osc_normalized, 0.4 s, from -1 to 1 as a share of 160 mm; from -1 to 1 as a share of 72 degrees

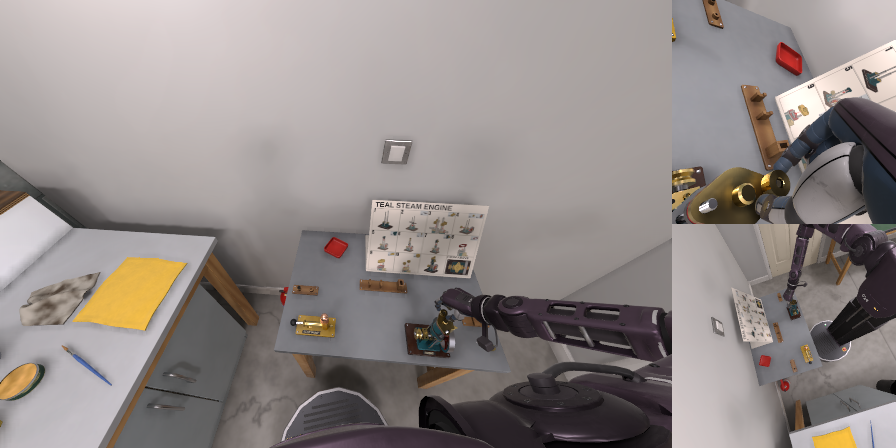R 304 -355 191, 1 0 -100, 89 46 0, 9, tips 13 24 104, 13 55 105, 5 38 54, -8 35 48, -18 35 44. Base. Camera 127 -17 829, 65 -11 -75, -17 -99 0

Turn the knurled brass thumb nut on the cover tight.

[0.004, 0.003, 0.001, 0.000, -0.001, 0.423, 0.76, 0.000, 0.000, 0.000, 0.000, -0.010, 0.002, 0.002, -0.001, 0.006, 0.000, 0.000, 0.000, -0.001, -0.006, 0.006, 0.000, 0.000, 0.000]
